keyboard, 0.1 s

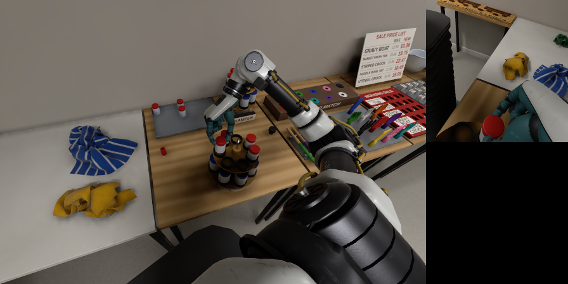R 37 420 352, 13 91 -39, -95 0 -32, 17, tips 16 25 124, 16 68 125, 7 45 62, -10 43 56, -22 42 51. Base. Head -37 48. Camera 630, 2 78 63, 100 -3 0

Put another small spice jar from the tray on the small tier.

> a1 f3 s1 x15
